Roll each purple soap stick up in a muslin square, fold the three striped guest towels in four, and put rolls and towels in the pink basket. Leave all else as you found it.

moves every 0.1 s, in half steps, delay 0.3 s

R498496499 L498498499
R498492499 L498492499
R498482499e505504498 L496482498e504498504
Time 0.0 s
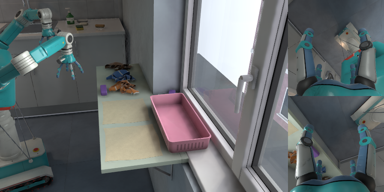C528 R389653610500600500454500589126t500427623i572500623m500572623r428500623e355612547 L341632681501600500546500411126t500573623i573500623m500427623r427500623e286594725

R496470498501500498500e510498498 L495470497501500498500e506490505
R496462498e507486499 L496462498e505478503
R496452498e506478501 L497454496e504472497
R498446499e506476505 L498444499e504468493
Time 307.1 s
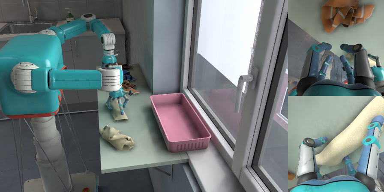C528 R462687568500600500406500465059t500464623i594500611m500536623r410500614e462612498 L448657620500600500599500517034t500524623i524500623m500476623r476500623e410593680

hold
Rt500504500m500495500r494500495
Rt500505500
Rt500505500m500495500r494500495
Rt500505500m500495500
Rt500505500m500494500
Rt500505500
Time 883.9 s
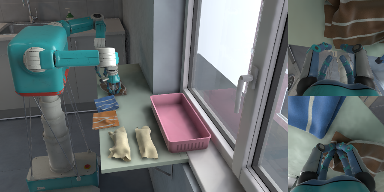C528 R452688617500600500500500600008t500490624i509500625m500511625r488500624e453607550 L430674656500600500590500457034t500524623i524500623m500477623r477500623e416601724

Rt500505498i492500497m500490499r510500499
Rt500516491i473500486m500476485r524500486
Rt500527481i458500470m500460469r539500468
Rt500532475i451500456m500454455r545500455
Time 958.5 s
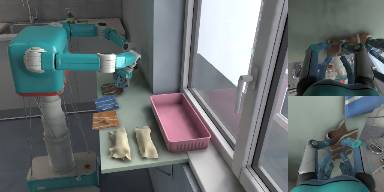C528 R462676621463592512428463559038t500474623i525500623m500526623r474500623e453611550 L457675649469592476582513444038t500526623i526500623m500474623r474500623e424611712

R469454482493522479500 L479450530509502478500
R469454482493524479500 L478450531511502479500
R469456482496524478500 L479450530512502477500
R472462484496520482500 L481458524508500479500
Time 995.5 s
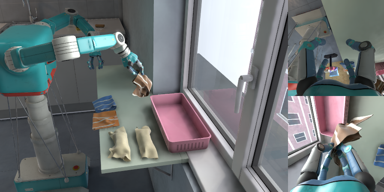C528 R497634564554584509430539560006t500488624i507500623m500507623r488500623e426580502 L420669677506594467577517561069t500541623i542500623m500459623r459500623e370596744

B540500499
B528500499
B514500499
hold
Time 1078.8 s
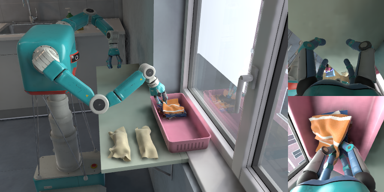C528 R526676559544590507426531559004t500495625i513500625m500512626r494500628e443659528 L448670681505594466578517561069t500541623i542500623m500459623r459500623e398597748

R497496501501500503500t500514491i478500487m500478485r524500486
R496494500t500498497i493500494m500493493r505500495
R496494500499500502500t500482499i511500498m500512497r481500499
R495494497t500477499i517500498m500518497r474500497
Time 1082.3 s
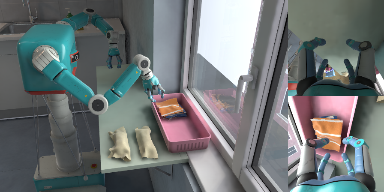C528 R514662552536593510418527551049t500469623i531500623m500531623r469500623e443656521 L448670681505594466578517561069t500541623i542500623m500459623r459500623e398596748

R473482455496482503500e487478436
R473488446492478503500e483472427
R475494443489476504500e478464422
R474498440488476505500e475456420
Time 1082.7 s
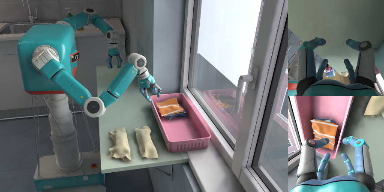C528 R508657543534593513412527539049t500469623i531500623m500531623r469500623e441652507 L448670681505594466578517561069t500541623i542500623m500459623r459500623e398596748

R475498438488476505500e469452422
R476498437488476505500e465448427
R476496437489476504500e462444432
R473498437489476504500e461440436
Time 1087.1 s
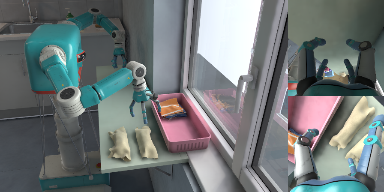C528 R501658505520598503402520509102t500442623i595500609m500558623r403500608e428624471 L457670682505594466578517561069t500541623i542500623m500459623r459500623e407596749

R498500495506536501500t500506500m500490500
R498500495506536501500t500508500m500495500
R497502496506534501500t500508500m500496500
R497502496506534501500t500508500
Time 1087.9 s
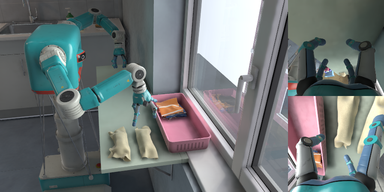C528 R501660503520598503421514560070t500457623i595500609m500540623r404500608e427627471 L457670682505594466578517561069t500541623i542500623m500459623r459500623e407596749

R497502496505534503500r498500498e502514505
R500500496506534501500r498500498
R498502495508534502500r498500498
R497502496508534502500
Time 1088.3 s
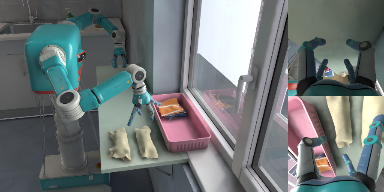C528 R501661502519598503440510579064t500460623i595500609m500538623r407500612e427629472 L457670682505594466578517561069t500541623i542500623m500459623r459500623e407596749

R497502496506536501500r498500498
R499500497506536501500r498500498
R499500497506534501500r498500498
R498502495506534501500
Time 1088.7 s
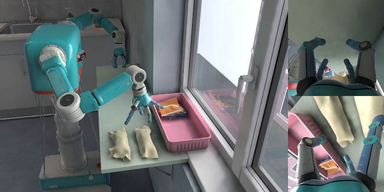C528 R500662501519598503460504592067t500459623i595500610m500540623r408500612e427630472 L457670682505594466578517561069t500541623i542500623m500459623r459500623e407596749

R496504494506534501500e496500498
R497504496505534503500r496500497e496490494
R497502496505534503500
R498500495506536501500
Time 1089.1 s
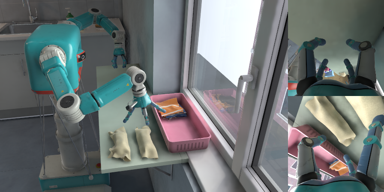C528 R500663500519598503489499599067t500459623i595500610m500540623r410500614e426632473 L457670682505594466578517561069t500541623i542500623m500459623r459500623e407596749

R498502495506536501500r497500497
R497502496506534501500r497500497
R497502496506534501500r497500497
R497502496505534503500r498500498
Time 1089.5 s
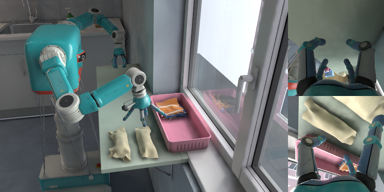C528 R500664499518598503517494598067t500459623i595500610m500540623r407500611e426632472 L457670682505594466578517561069t500541623i542500623m500459623r459500623e407597749

R498502495505536503500
R498502495506536501500
R497502496506534501500r498500498e495496497
R497502496506534501500r496500496e495486493
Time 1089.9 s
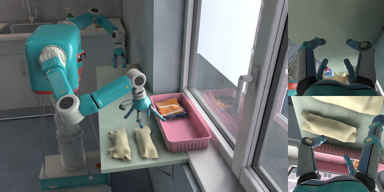C528 R500665498517598502542491590067t500459623i595500610m500540623r408500612e426634473 L457670682505594466578517561069t500541623i542500623m500459623r459500623e407597749

R498502495505534503500
R498504495505534503500
R498502495506534501500
R496502494506536501500
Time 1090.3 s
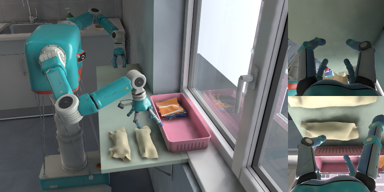C528 R499666497517599502565487575067t500459623i595500610m500540623r408500613e425632472 L457670682505594466578517561069t500541623i542500623m500459623r459500623e407596749

R497502496506536501500
R499502497505534503500
R498504495505534503500
R498502495506534501500
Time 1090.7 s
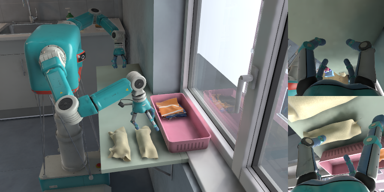C528 R499667496516599503583485554067t500459623i595500610m500540623r408500612e425634473 L457670682505594466578517561069t500541623i542500623m500459623r459500623e407596749

R497502496504534500500e496496496
R497500496502522501500
hold
hold
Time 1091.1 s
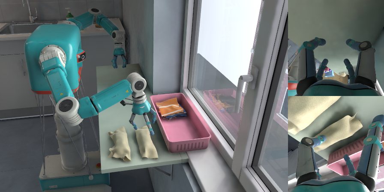C528 R499668496516599503594484530067t500459623i595500610m500540623r408500612e425635473 L457670682505594466578517561069t500541623i542500623m500459623r459500623e407597749

R500506500502502501500t500503500m500498500
R503516499502504501500t500506499i501500499m500492499
R504526497500506500500t500503500m500498500
R504530496500506500500t500508498m500489498r496500497
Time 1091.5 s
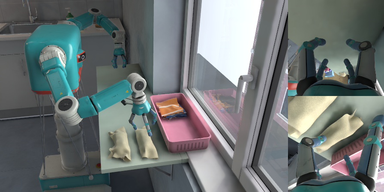C528 R499669495515599503595485526067t500460623i595500610m500540623r408500612e425635473 L457670682505594466578517561069t500541623i542500623m500459623r459500623e407597749

R504532496502508501500t500499500i502500498m500502500
R506532496501508503500
R504530496501506503500t500496501m500505501r498500498
R502522496500504500500
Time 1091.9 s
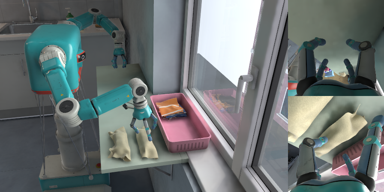C528 R500676494514599503597485521053t500466622i595500610m500533622r406500611e424638474 L457670682505594466578517561069t500541623i542500623m500459623r459500623e407597749

R500520500r499500499
R499518502
R500518500500502500500
R500518500
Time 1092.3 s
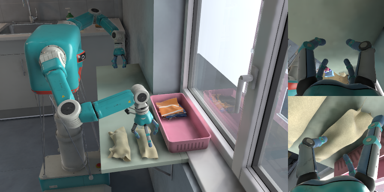C528 R501682494514599502597486517061t500462623i595500610m500537623r404500609e425641476 L457670682505594466578517561069t500541623i542500623m500459623r459500623e407597749

R500512500
R498508499
hold
hold
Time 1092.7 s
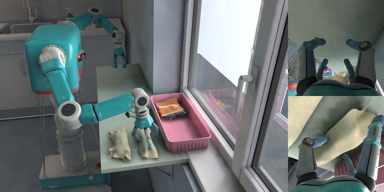C528 R501686494513599502598486517062t500462623i595500610m500537623r404500609e424642476 L457670682505594466578517561069t500541623i542500623m500459623r459500623e407597749

hold
Rt500505500m500495500
hold
Rt500505500
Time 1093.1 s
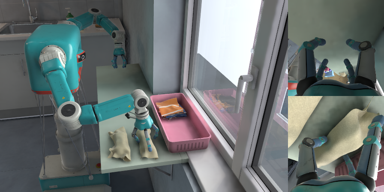C528 R501687494513599502598486517062t500462623i595500610m500537623r404500609e424643476 L457670682505594466578517561069t500541623i542500623m500459623r459500623e407597749

Rt500505500m500495500
Rt500505500m500495500
Rt500505500m500495500
Rt500505500m500495500
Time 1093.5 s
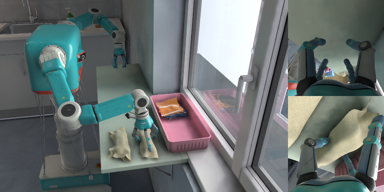C528 R501687494513599502598486517052t500467623i595500610m500532623r404500609e424643476 L457670682505594466578517561069t500541623i542500623m500459623r459500623e407597749

Rt500505500m500495500
Rt500506500m500495500
R500498500t500506500m500494500
Rt500506499
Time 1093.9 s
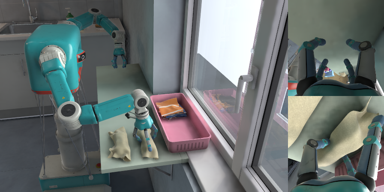C528 R501687494513599502598486517042t500472624i595500610m500528623r404500609e424643476 L457670682505594466578517561069t500541623i542500623m500459623r459500623e407597749

Rt500502499m500493499
Rt500506498m500492497
Rt500513495i499500500m500482493r503500503
Rt500519492i497500503m500474488r505500504
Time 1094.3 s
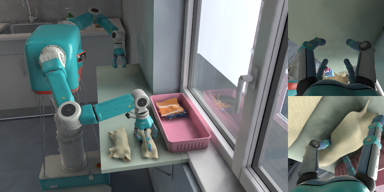C528 R501687494513599502598486517040t500475624i595500610m500528625r404500609e424643476 L457670682505594466578517561069t500541623i542500623m500459623r459500623e407597749

Rt500521490i495500504m500471486
Ri495500504r505500504
Ri495500504r505500504
Ri495500504r505500504
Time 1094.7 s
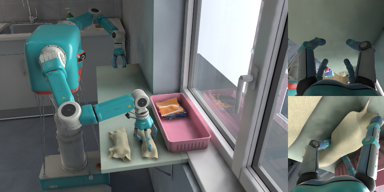C528 R501687494513599502598486517039t500475624i591500613m500527624r408500612e424643476 L457670682505594466578517561069t500541623i542500623m500459623r459500623e407597749

Rr506500504
Rr506500504
hold
Rr504500503
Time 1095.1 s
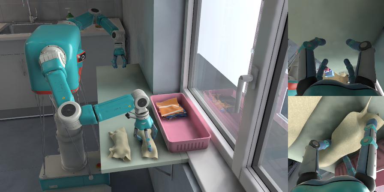C528 R501687494513599502598486517038t500476623i587500616m500527624r412500616e424643476 L457670682505594466578517561069t500541623i542500623m500459623r459500623e407597749

hold
Rr501500501
Rr498500499
hold
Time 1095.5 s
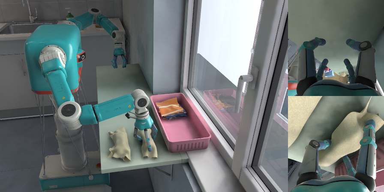C528 R501687494513599502598486517038t500476623i585500617m500527624r417500619e424643476 L457670682505594466578517561069t500541623i542500623m500459623r459500623e407597749

hold
hold
hold
hold
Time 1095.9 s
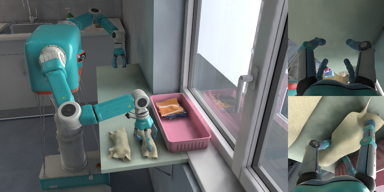C528 R501687494513599502598486517038t500476623i585500617m500527624r416500619e424643476 L457670682505594466578517561069t500541623i542500623m500459623r459500623e407597749

hold
hold
hold
R498492499
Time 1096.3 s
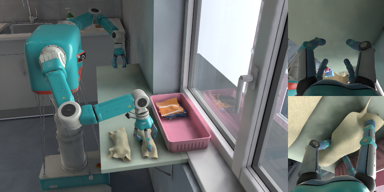C528 R501687494513599502598486517038t500476623i585500617m500527624r416500618e424643476 L457670682505594466578517561069t500541623i542500623m500459623r459500623e407597749

R498486499
R500480500
R500474500
R498472499
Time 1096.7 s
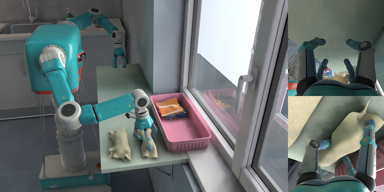C528 R501686494513599502598486517038t500476623i585500617m500527624r416500618e424642476 L457670682505594466578517561069t500541623i542500623m500459623r459500623e407597749

R498474499
R497474501
R497476501
R500480500
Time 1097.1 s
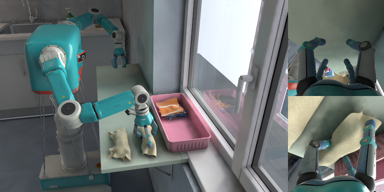C528 R501681494514599502598486517038t500476623i585500617m500527624r416500618e425640475 L457670682505594466578517561069t500541623i542500623m500459623r459500623e407597749

R500484500
R498490499
hold
hold
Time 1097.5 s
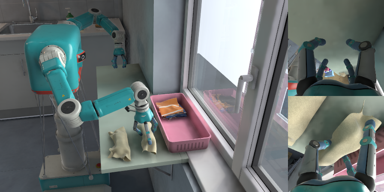C528 R501677494513599502598486517038t500476623i585500617m500527624r416500618e426639475 L457670682505594466578517561069t500541623i542500623m500459623r459500623e407597749

hold
hold
hold
hold
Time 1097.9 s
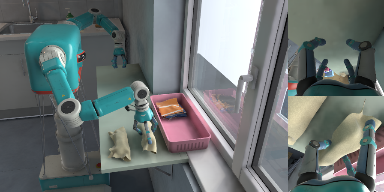C528 R501677494513599502598486517038t500476623i585500617m500527624r416500618e425639475 L457670682505594466578517561069t500541623i542500623m500459623r459500623e407597749

hold
hold
R499488502501500498500
R501476503
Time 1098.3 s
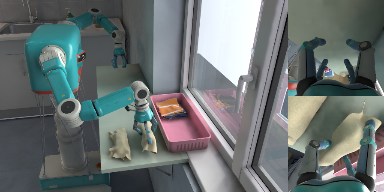C528 R501677494513599502598486517038t500476623i585500617m500527624r416500618e425639475 L457670682505594466578517561069t500541623i542500623m500459623r459500623e407597749

R503466504502500496500
R506462505500500496500
R506460505500500496500
R506460505500500496500
